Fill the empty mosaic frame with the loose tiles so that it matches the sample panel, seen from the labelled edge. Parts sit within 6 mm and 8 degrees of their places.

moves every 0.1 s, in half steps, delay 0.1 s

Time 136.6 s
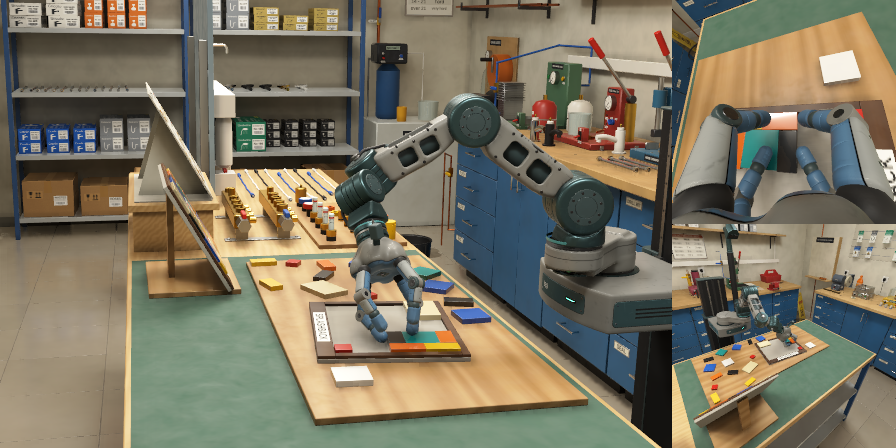C513 R529629624524575438436560548055t500463658i538500657m500538657r463500657e566548684

R493468511
R510474523499502502500t500494500i505500500m500506501r494500500
R527478540498504506500t500493500i506500500r493500500e548472513
R538482553498506508500t500495500i505500500r495500500
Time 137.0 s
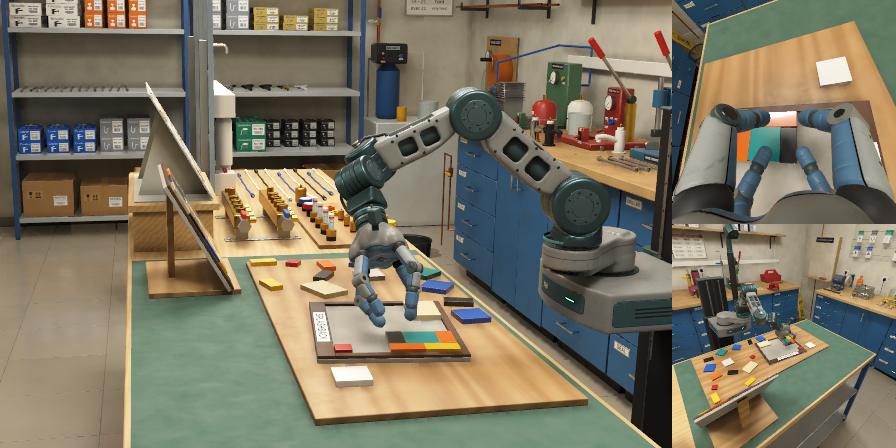C513 R529622627522575438436559548059t500461658i539500657m500539657r461500658e567545685

R545486565498506508500t500491500i509500500m500510500r491500500
R547490574500506506500t500495500i505500500m500506500r495500500
R550494579500506506500t500488500i512500500m500513500r487500500
R551498581502506507500t500496500i505500500m500504500r495500500
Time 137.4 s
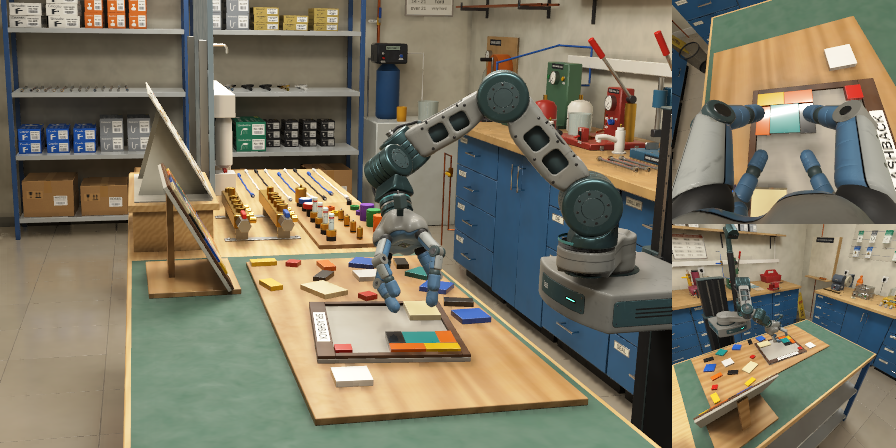C513 R539620642514575436435556551076t500452658i547500658m500548658r453500658e581537690

R551500583502504509500t500492500i509500500m500508500r491500500
R548500585502504509500
R548502585500506506500
R551506583500506506500i502500500
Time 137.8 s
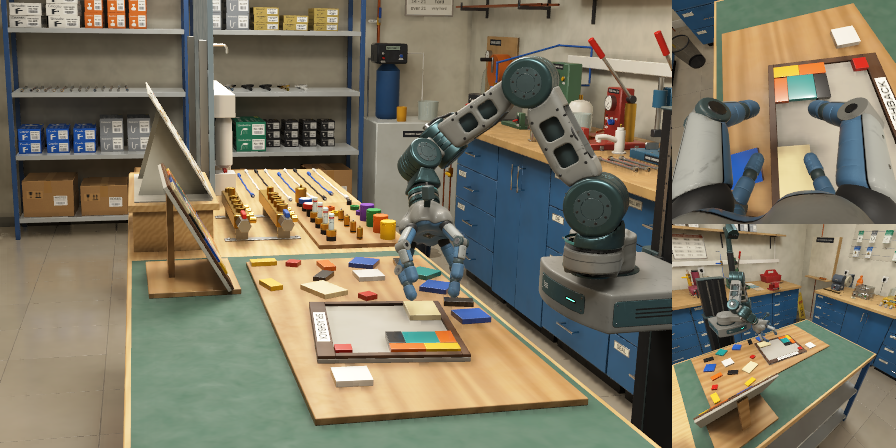C513 R550619660506576435433551554092t500444658i556500658m500555658r444500658e595530695

R551508583502506507500
R549508581502506507500
R540510570503504505500
R531512558501502504500e524504519
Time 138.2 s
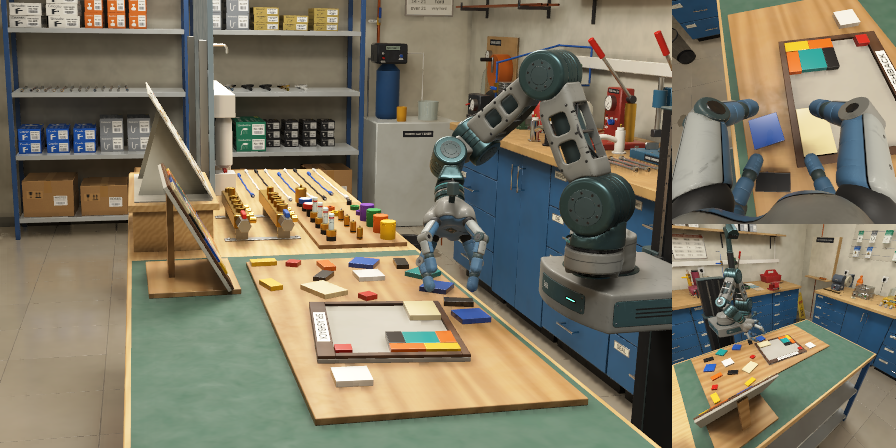C513 R560621677498576435433547557094t500443658i557500658m500556658r443500658e606527700

R521512539501502502500
R515510522
R504508509
R499506504
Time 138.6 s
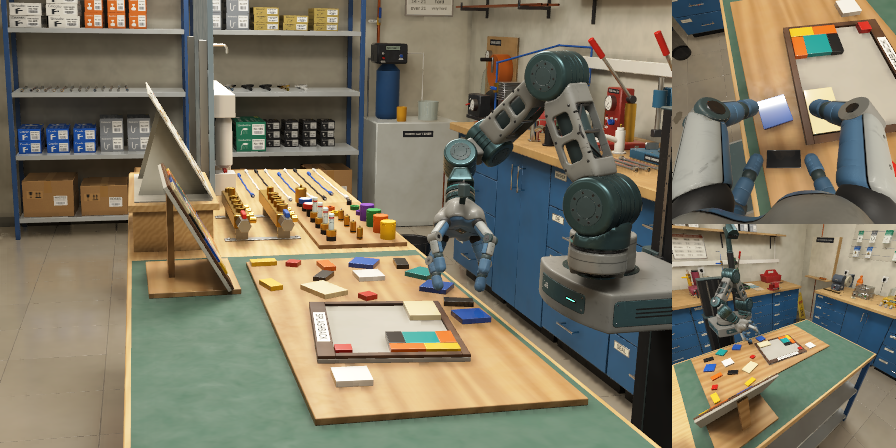C513 R564623684496576435433546559094t500443658i557500658m500556658r443500658e609527703

hold
R500502500
hold
hold
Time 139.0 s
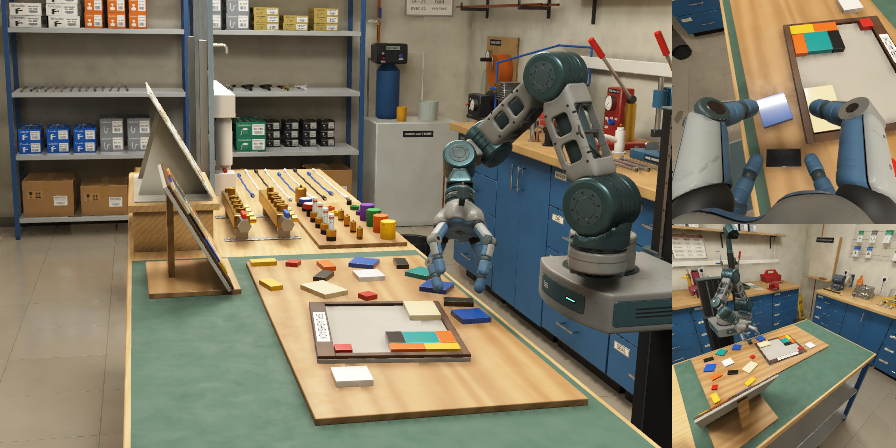C513 R564624684496577436433546559094t500443658i557500658m500556658r443500658e609528703

R500514500
R500528500500498500500
R502528501
R500522500
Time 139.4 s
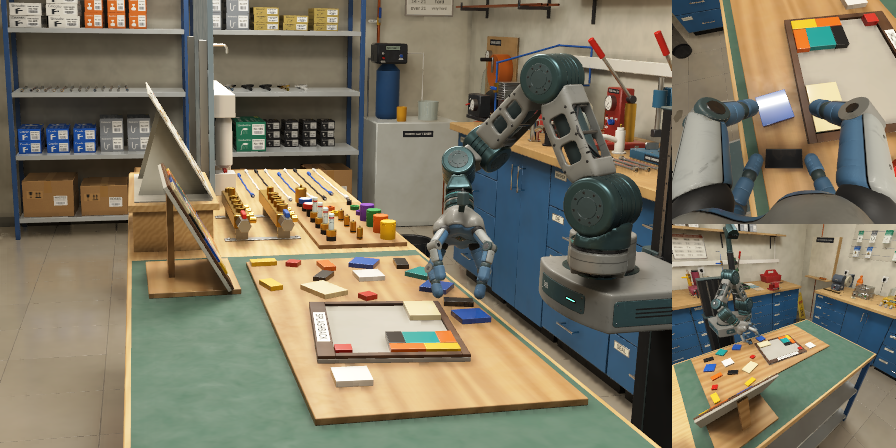C513 R564628684497576436432546558094t500443658i557500658m500556658r443500658e608529705

R500516500
R500510500t500505500i495500500m500495500r505500500
R500512500m500495500r505500500
R500512500t500505500i495500500m500495500r505500500
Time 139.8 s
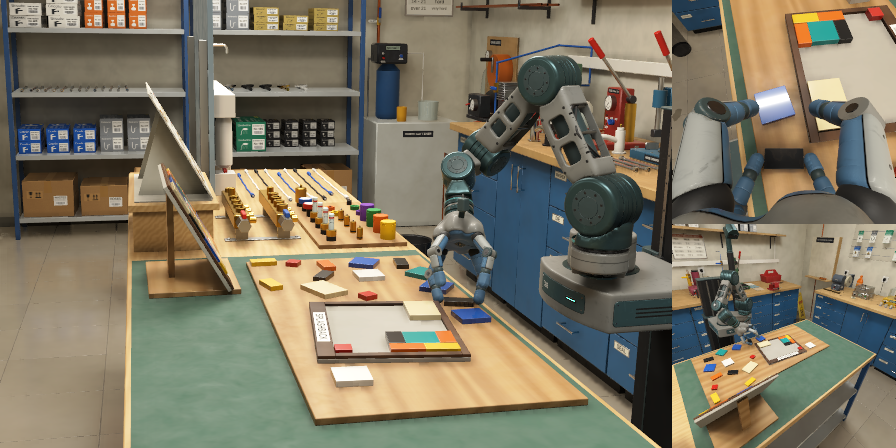C513 R564630685496577436432545558089t500445658i555500658m500554657r446500657e606530706

R499510498t500505500i495500500m500501500r499500500
R499510498t500502499m500497500r503500500
Rt500508498i487500498m500487498r513500498
Rt500514496i478500494m500476495r524500495
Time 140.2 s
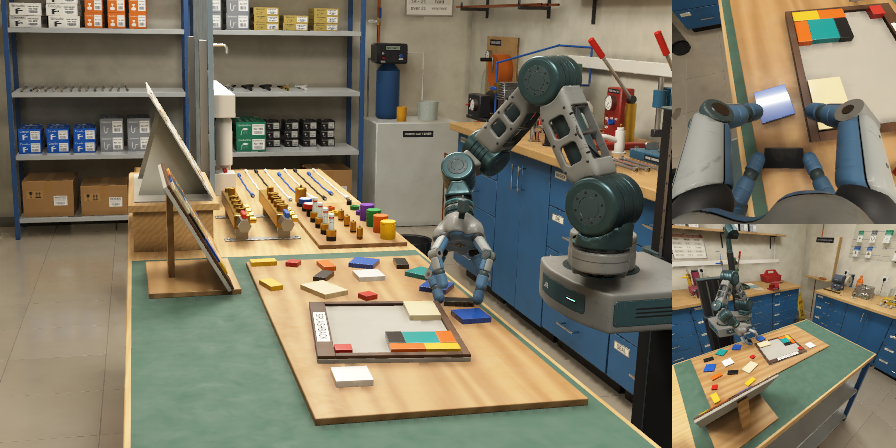C513 R564631685496577436432545558082t500450657i550500658m500552657r448500657e606530705

R499506498t500515496i477500493m500473493r527500494
R501492498t500496502i507500502m500497501r503500501
R500476494t500490503i515500504r503500501
R494462484498498501500m500496501r504500501
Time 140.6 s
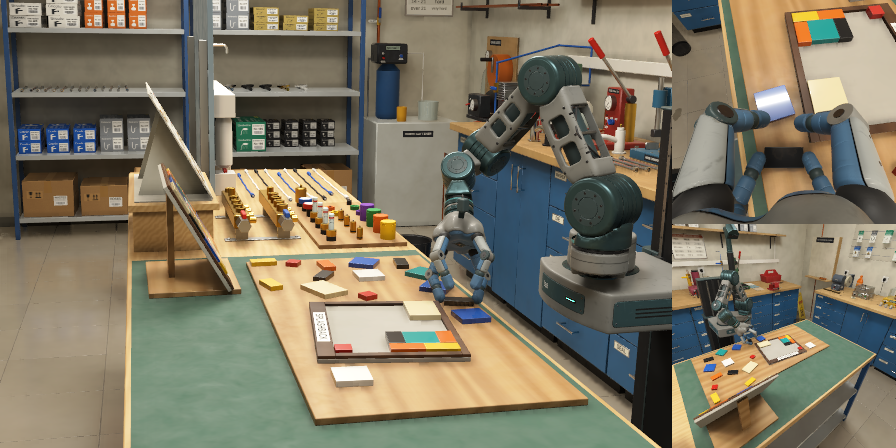C513 R564630684497577436433545558073t500459656i536500655m500551657r448500657e607530705

R487460470r506500500
R478468451500496500500m500493500r507500500
R471476437500494500500t500498500i503500500m500495499r506500499
R466484425498494499500m500494499
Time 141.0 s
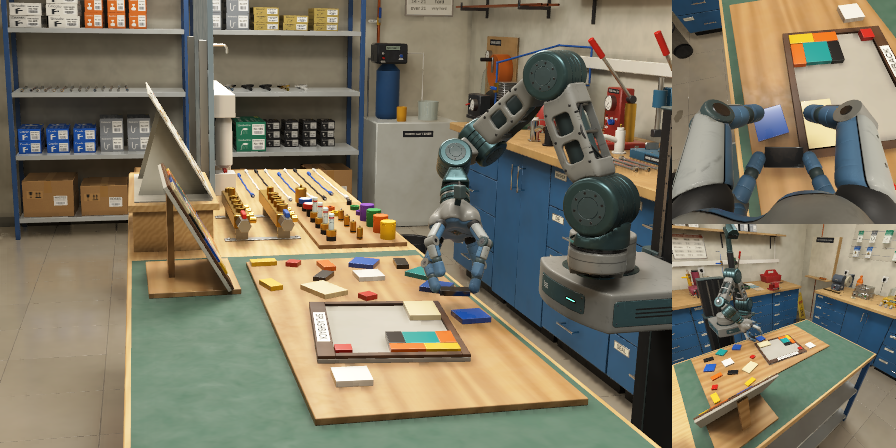C513 R561622676498577436431545557080t500452657i547500657m500552658r448500658e608527701

R461490418498494501500r507500499
R461494413499494502500m500493499
R461498413499494502500
R462502414m500492498r508500499
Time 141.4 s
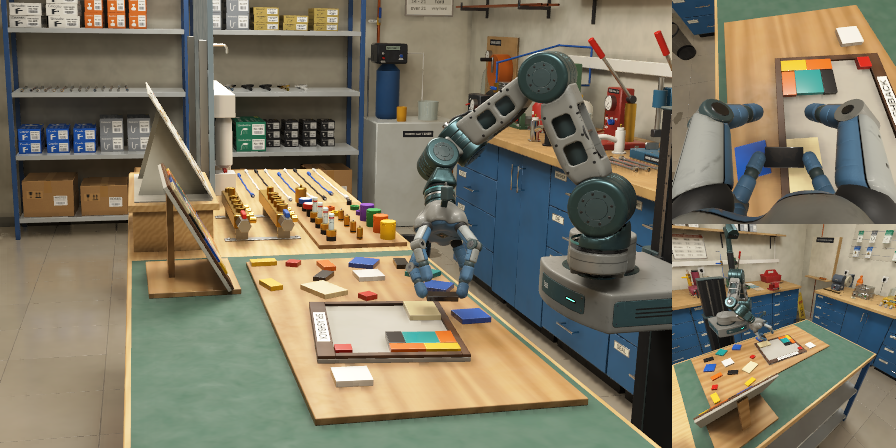C513 R553620658501577436428545553082t500451657i549500657m500552658r448500658e603528695

R462504416498496501500
R466504425498494501500m500492498
R469506436499496502500t500498500i502500500m500493499r507500499e475522475
R477508453499498502500
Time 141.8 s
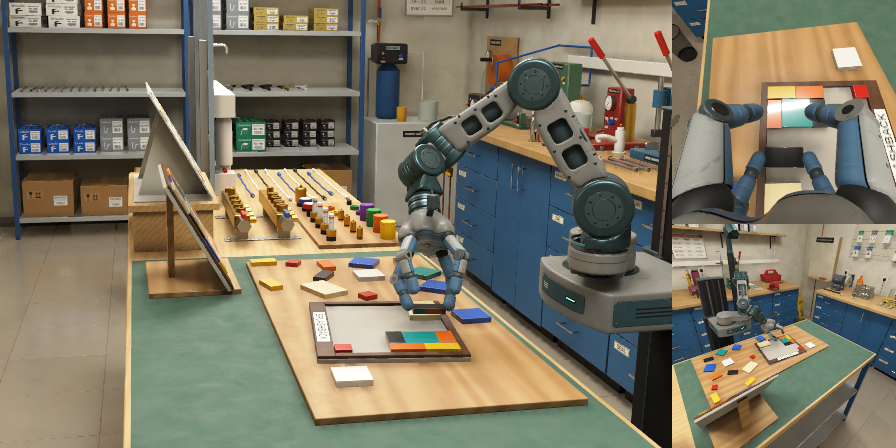C513 R545621641504577436426546550081t500451657i550500657m500551657r448500658e596530689

R484508465499498502500
R487510480r508500498
R492510490
R499506496
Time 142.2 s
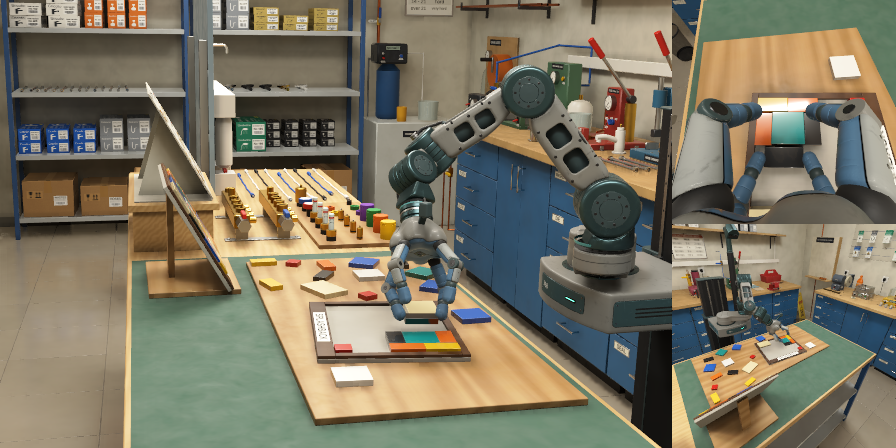C513 R542623634505577436425545549083t500449657i551500657m500551658r448500658e592534685

R501504498
hold
hold
R499500502
hold
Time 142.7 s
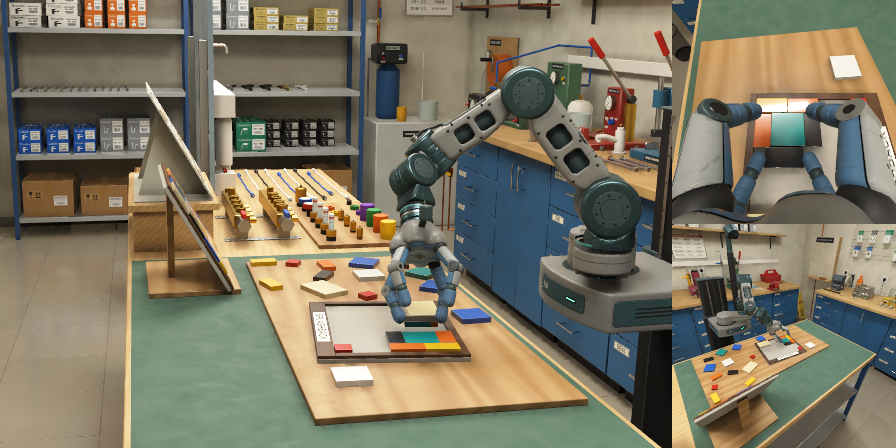C513 R542624634504577436425545549084t500449657i551500657m500552658r449500657e591534685

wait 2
R499504502500498500500m500493498
R499508502
R499514502
R500518500m500492499
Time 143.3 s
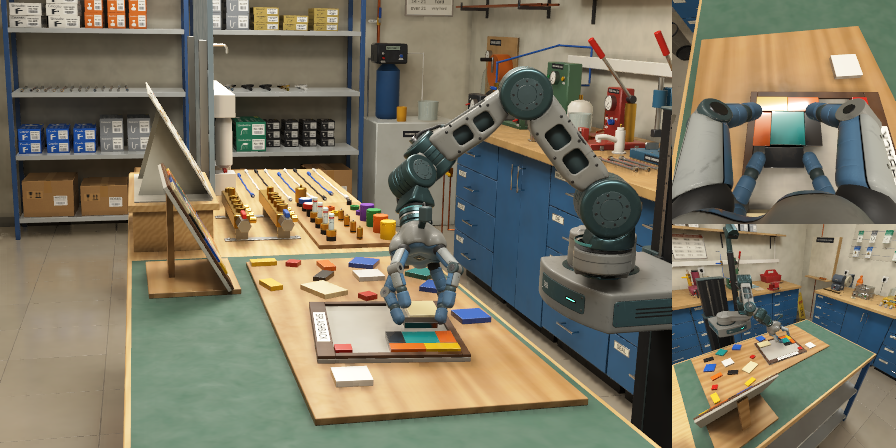C513 R542625634505577436425545548084t500449657i551500657m500552657r449500657e591535685

R501516498
R501512496t500494500i506500500m500498500r501500500
R501504496t500491500i509500500m500503500r496500500
R499496498501500498500m500504500r495500500
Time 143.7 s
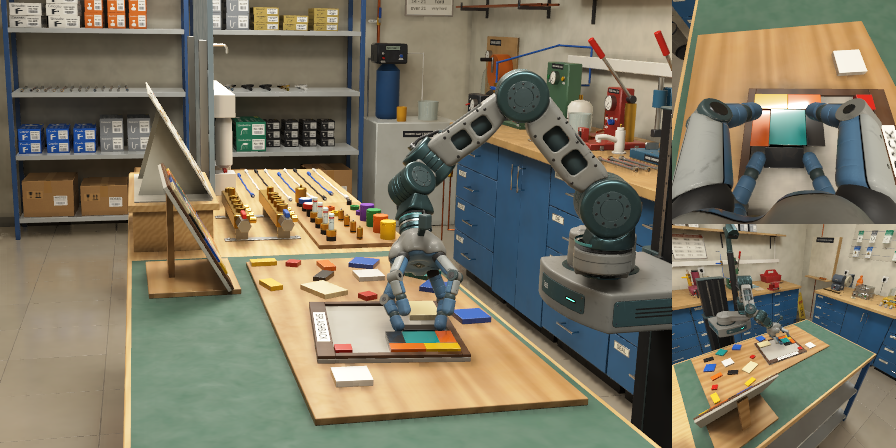C513 R542628634505577436425545548085t500448657i552500657m500552657r449500657e589536685

R495490497500500484500m500505500r494500500
R495490497501500471500t500500501i501500500m500503500r496500500
R516494500502500478500t500501500m500503500
R539496502i499500500
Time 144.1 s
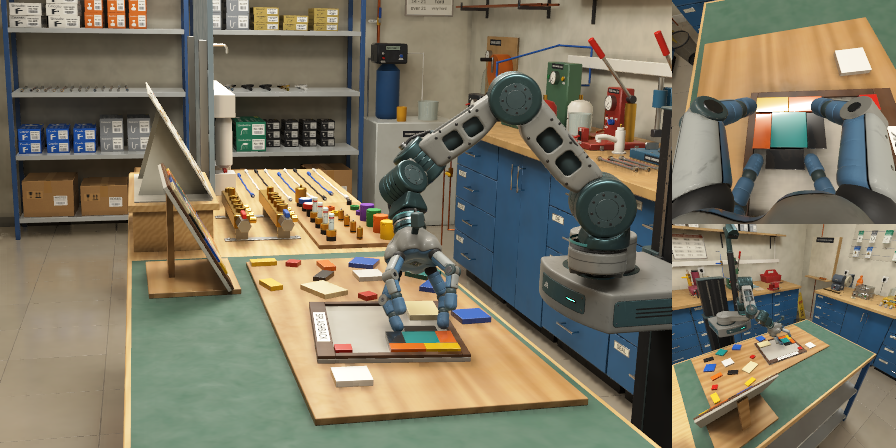C513 R541627633513576436430553549097t500440657i559500657m500557657r443500657e584538686

R539498502
R518500503
hold
hold
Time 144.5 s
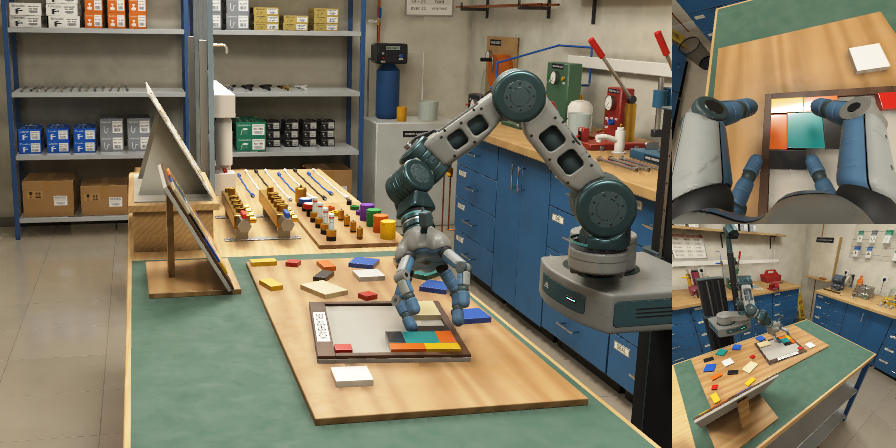C513 R547626633516576436432555549098t500441657i559500657m500558657r442500657e588536685

hold
Rm500500501
R502500501501500498500m500499501
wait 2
R492486500
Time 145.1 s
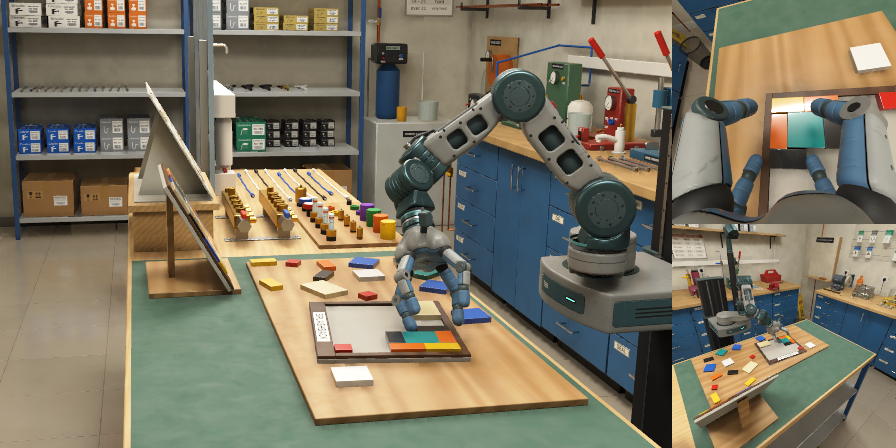C513 R547626634516576437432555548099t500441657i559500657m500559658r442500657e587536685

R485472500
R488472515500504500500
R499480537498506501500t500501500i499500500r501500500
R507484560495510503500t500504500i494500500m500494499r506500500
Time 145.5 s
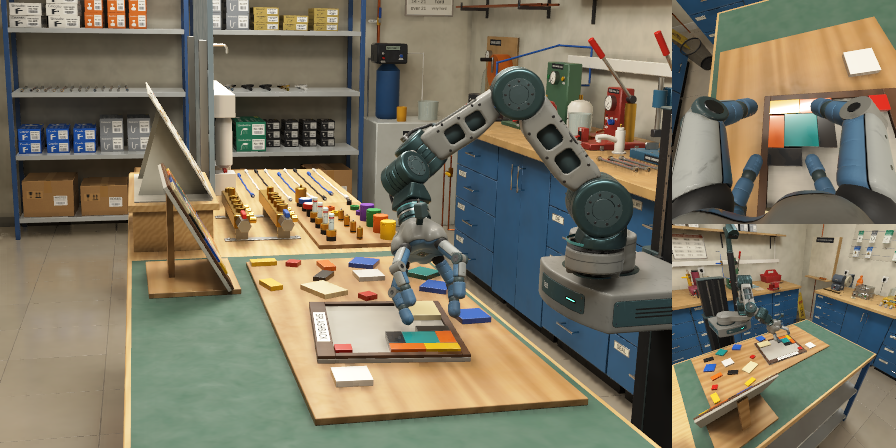C513 R545622635516576437433555549098t500441657i559500657m500558658r442500657e588534686

R509490579495514505500t500501500i499500500m500500499r501500500
R511494594495518505500i499500500m500499499
R513496601495518505500t500499500e534490544
R513498602495518505500e528496544
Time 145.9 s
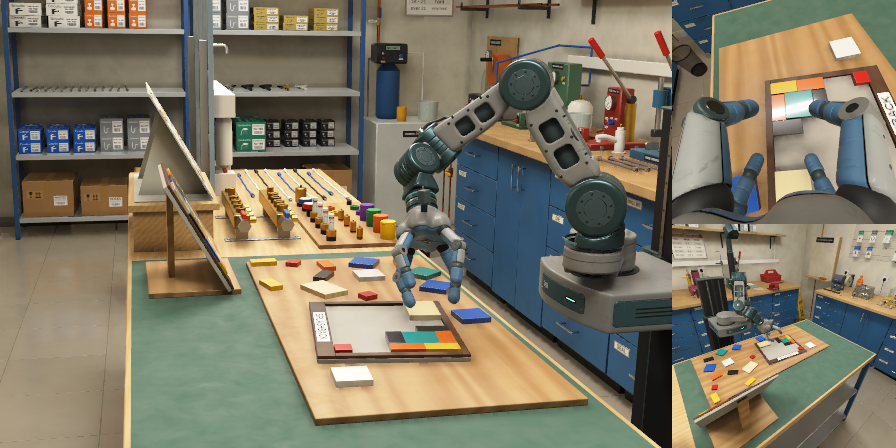C513 R547619651506574433436555554094t500443657i556500657m500557657r444500657e594530694

R515500603497518503500e526496542
R512500604497518505500
R514500605497518505500
R514502605497518505500
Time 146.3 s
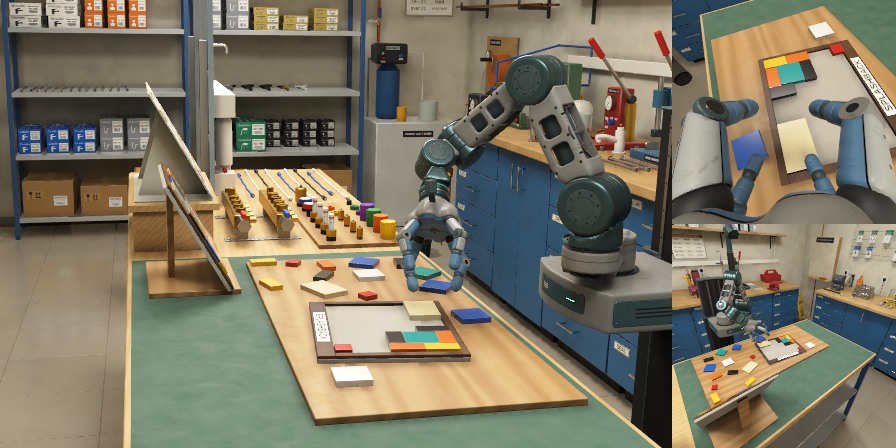C513 R550619673493571430442554561094t500443657i556500657m500556657r444500657e600529703

R513504602497518505500
R513506602497518505500
R513508602497518505500
R512510588497516503500
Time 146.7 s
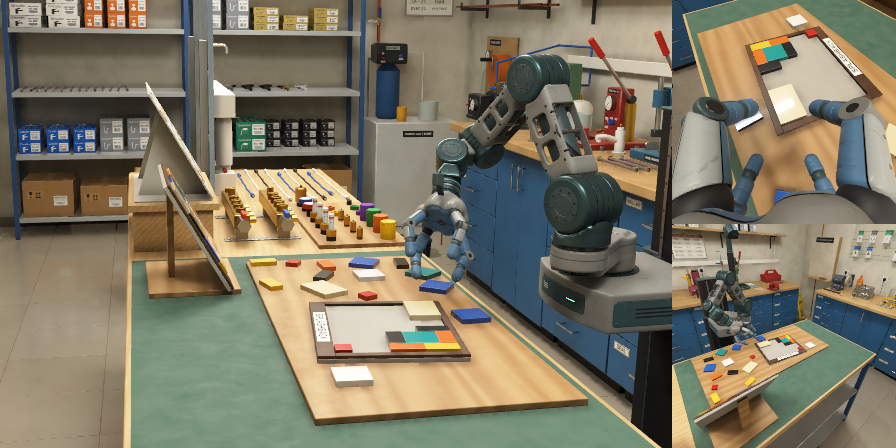C513 R552619695479568430448554567094t500443657i556500657m500556657r444500657e603530714

R510512567499512504500
R505512543499508502500
R503512528
R501508513500502500500
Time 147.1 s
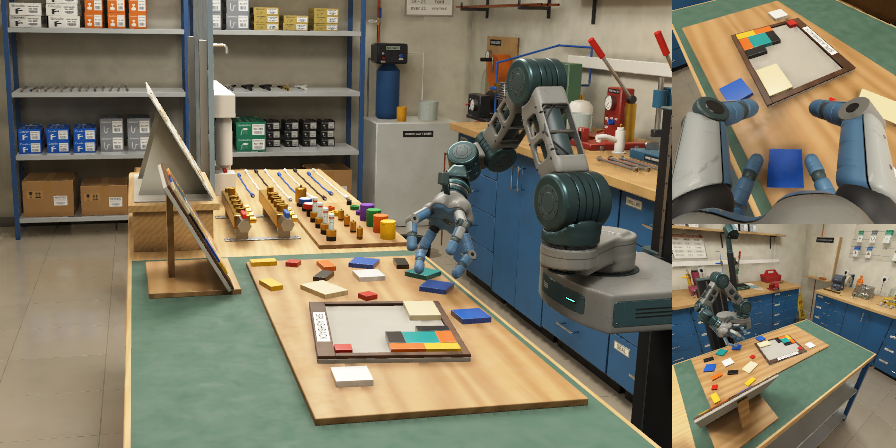C513 R554622710470566431453553571094t500443657i556500657m500556657r444500657e604532723

R499506504
hold
hold
hold
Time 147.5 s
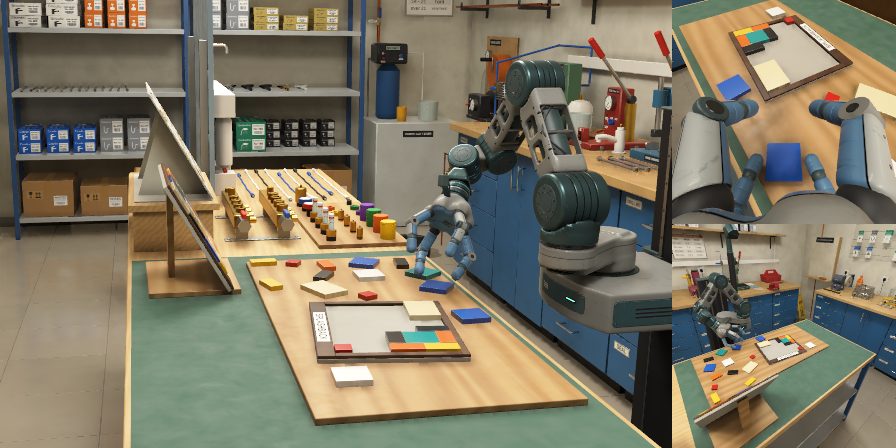C513 R554623712470566431454553571094t500443657i556500657m500556657r444500657e603533725

hold
R501514498
R502526499e491500510
R502526499
R500522500
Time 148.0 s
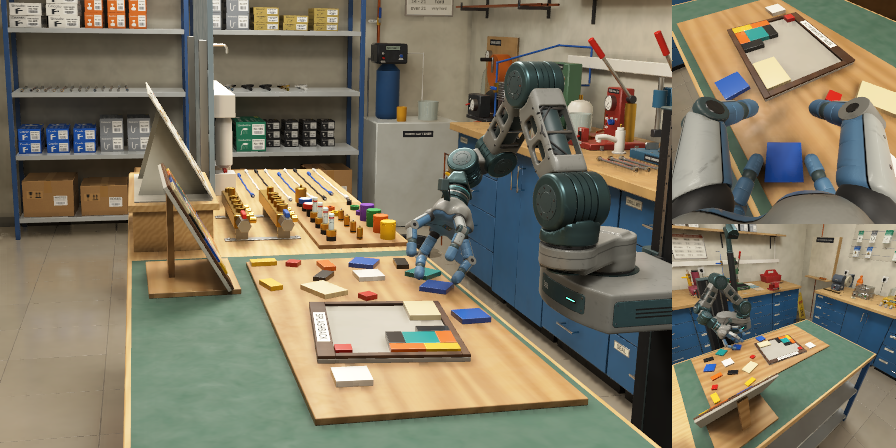C513 R555626712470566431454553571094t500443657i556500657m500556657r444500657e603533726

R500516500
R500510500t500505500i495500500m500495500r505500500
R500508500
R500510500t500505500i495500500m500495500r505500500
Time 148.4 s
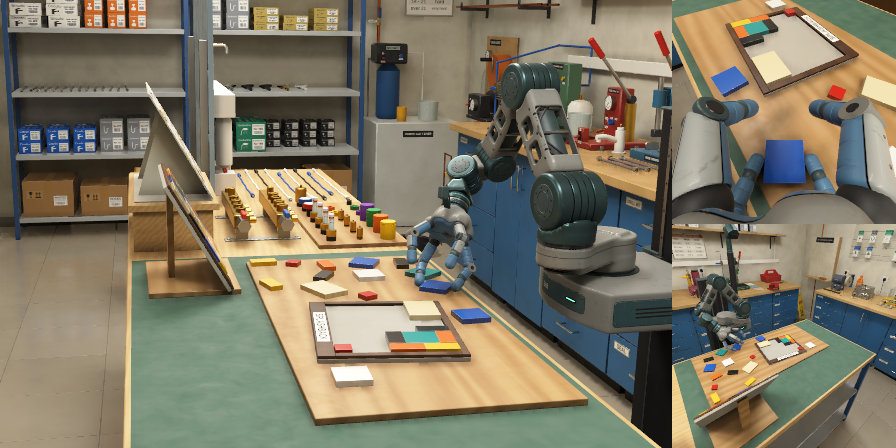C513 R555629712470566431454553571092t500444657i556500657m500555657r445500657e602535728

Rt500505500i495500500m500502500r499500500
Rt500502500i497500500m500498500r502500500
Rt500507499i488500498m500488499r512500499
Rt500513497i478500495m500476496r524500495
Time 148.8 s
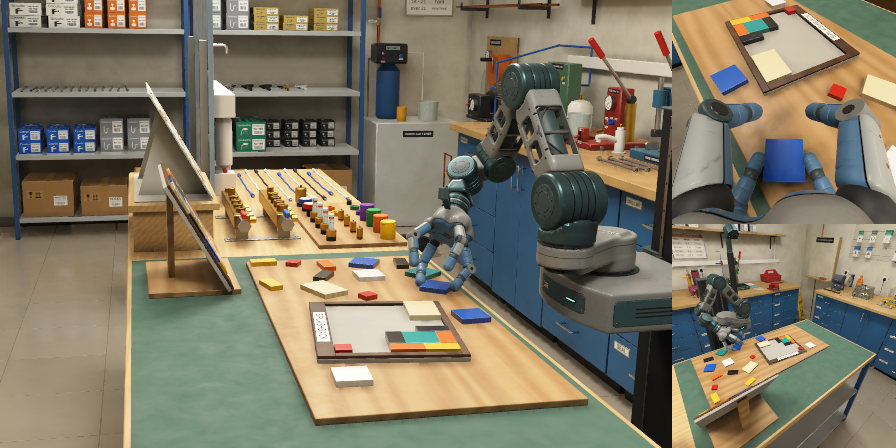C513 R555630712470566431454553571083t500450657i550500657m500553656r448500657e602535728

Rt500517495i473500492m500470493r530500492
Rt500497501i506500502m500497501r503500501
R499500498m500497501
R499496498i519500505m500496501r503500501
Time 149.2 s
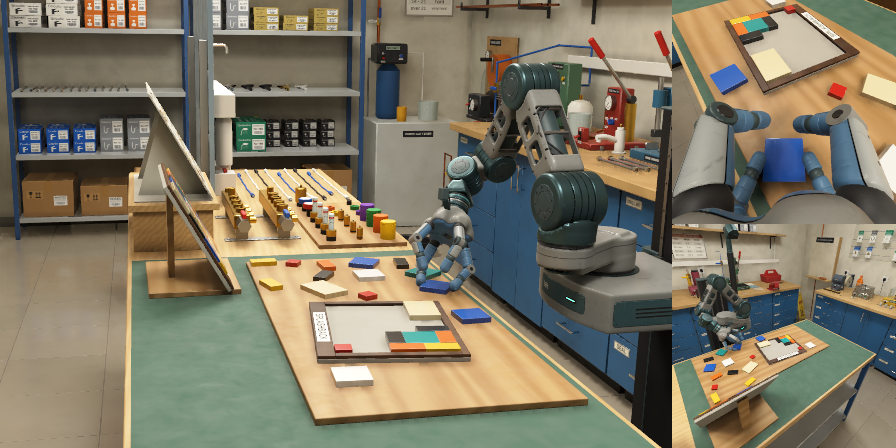C513 R555630712470566431454553571068t500463654i529500653m500551657r450500657e602535728

R499486498500500500500r505500500
R499472496m500493500r506500500
R496464483500496500500m500492500r508500500
R492464467500494500500r508500499
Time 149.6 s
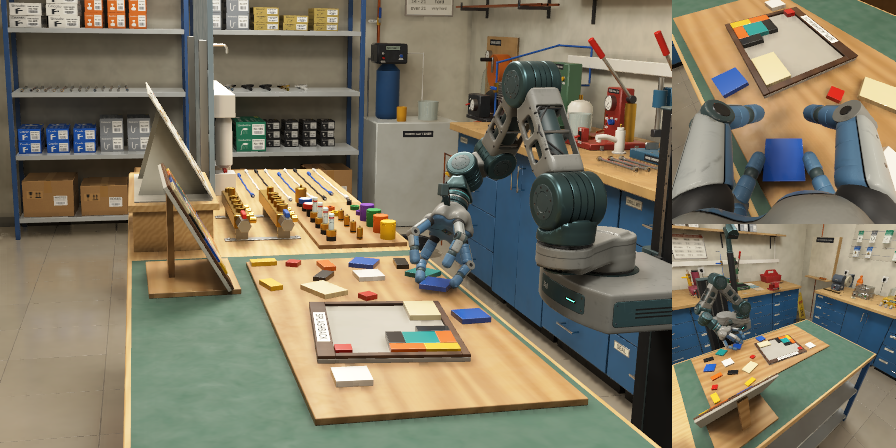C513 R555627712470566432454553571080t500452657i547500658m500552658r448500658e602533726

R487470447500488500500m500491499r509500499
R485476430498484501500t500498500i502500500m500492498r508500498
R482486417498482499500
R480492408500480500500m500492498r508500498
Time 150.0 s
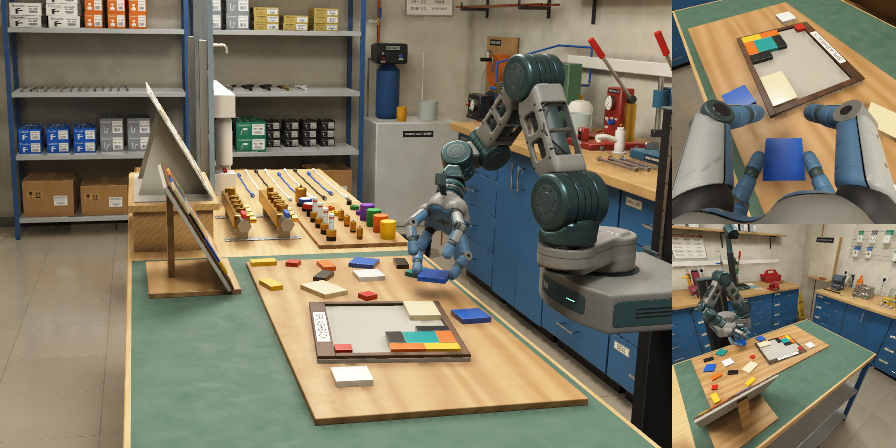C513 R552620701476566429448553567080t500452657i548500658m500552659r448500658e601529719

R479496406499480502500m500491498r509500498
R479498406499480502500
R479498406500480500500
R479498406500480500500m500490498r510500498
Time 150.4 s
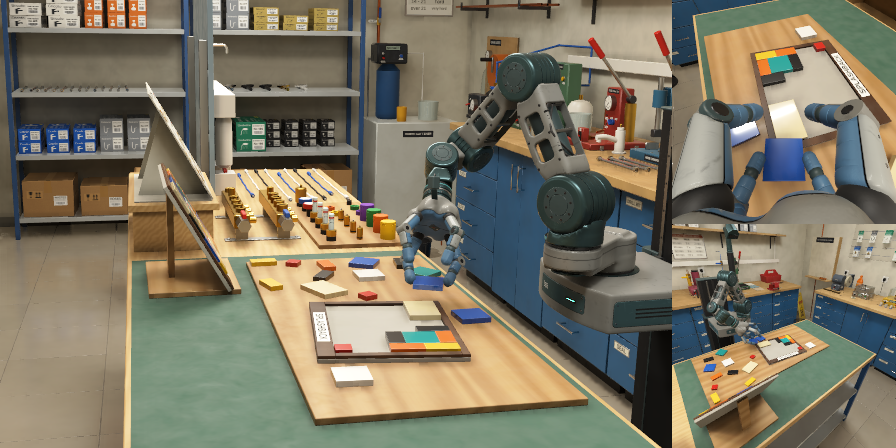C513 R548619681487566426439553559082t500451657i549500658m500551658r448500658e597529710

R479502406498480501500
R478504410498482501500t500498500i502500500m500491498r509500498
R480506418499484502500e474516466
R485506430499486502500e475520471
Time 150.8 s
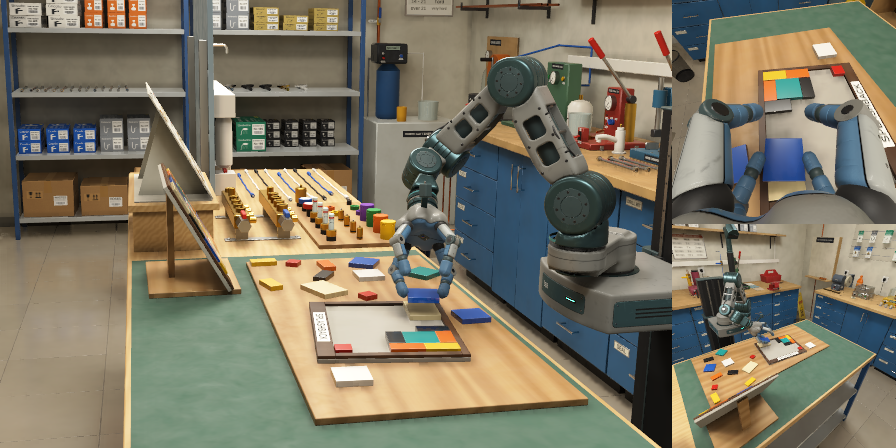C513 R544620660499566425431554548082t500450657i550500658m500551658r449500657e590531703

R489508446499490502500r509500499
R489510462499492502500
R493510478
R497508489500498500500
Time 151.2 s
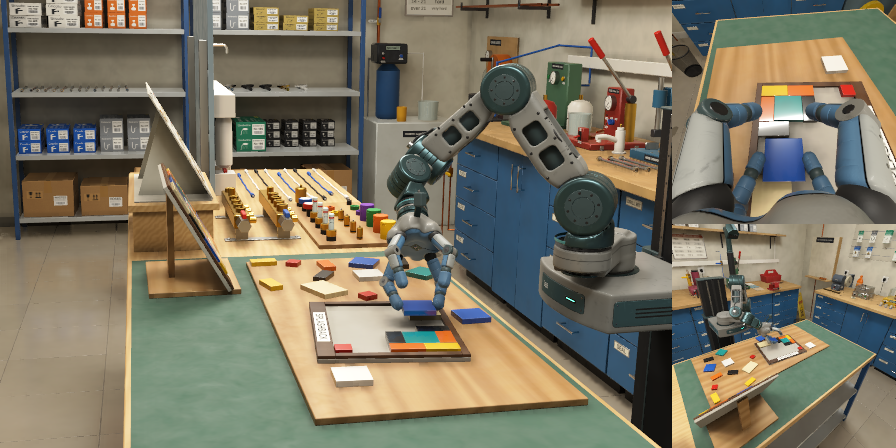C513 R541621648505566425426553542083t500449657i551500658m500551657r448500657e585534697

R499506496
R498506499
Rm500492499r510500499
hold
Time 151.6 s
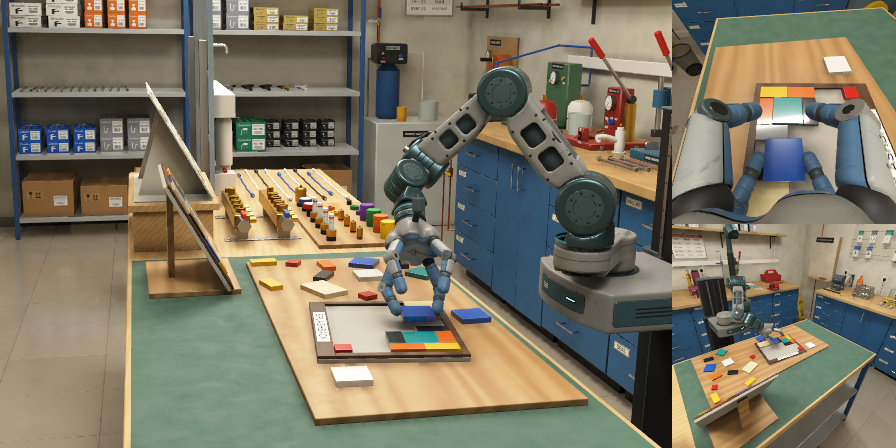C513 R541623646506566425426553541083t500449657i551500658m500551657r448500657e583535697

hold
hold
R500502500
R499508502500502500500
R499514502
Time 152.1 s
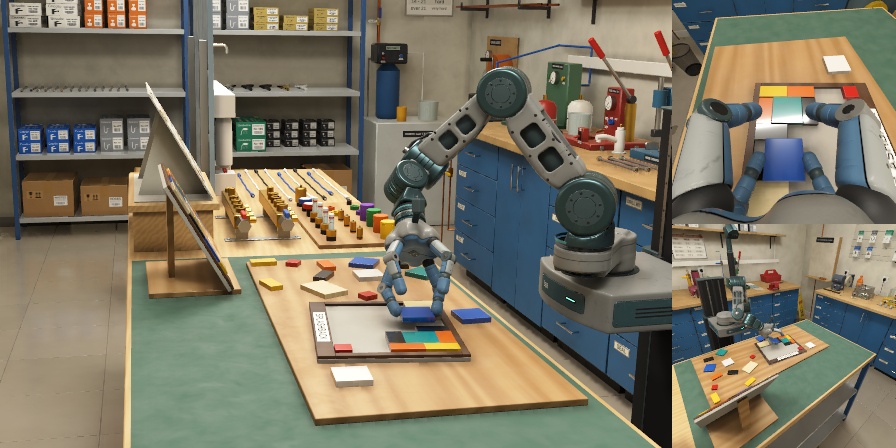C513 R541624646506566425426553541083t500449657i551500658m500551657r449500658e583535697

R500516500m500491499
R501516498
R501512498t500494500i506500500m500497499r504500499
R501506498t500491500i509500500m500502499r499500499
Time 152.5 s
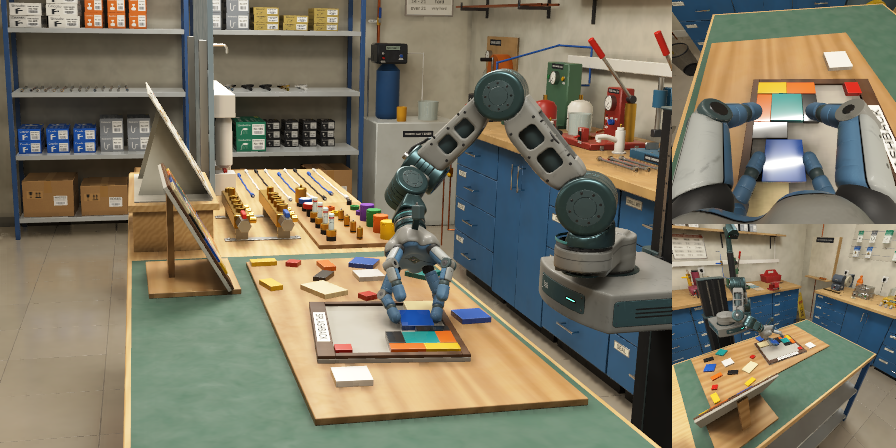C513 R541627646505566425426553542084t500449657i551500658m500551657r449500657e582537697

R499502498501500496500m500504500r497500500
R495496497500500484500m500505500r495500500
R496490499501500473500t500501500i501500500m500503500r497500500
R516492500501500480500t500501500m500502500r497500500
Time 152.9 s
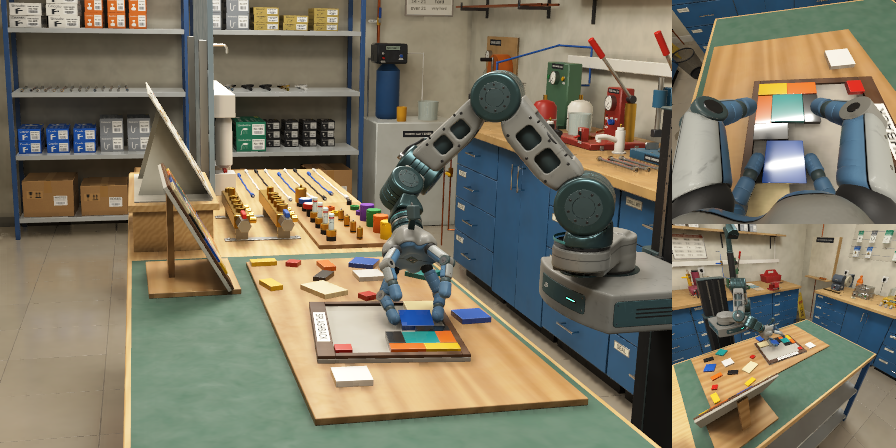C513 R540626645510566426431558542096t500440657i559500658m500556657r445500657e580537697

R539496502500500492500m500502500r497500500
R537498501
R516500502
R504500501
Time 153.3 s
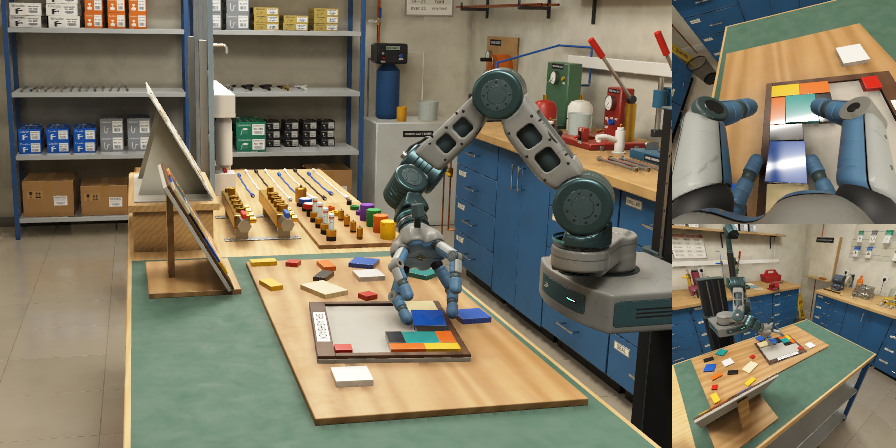C513 R546625646514565426434562542098t500441657i559500658m500559657r443500657e581536698

R504500501m500500501
hold
hold
Rm500499500
Rm500499500
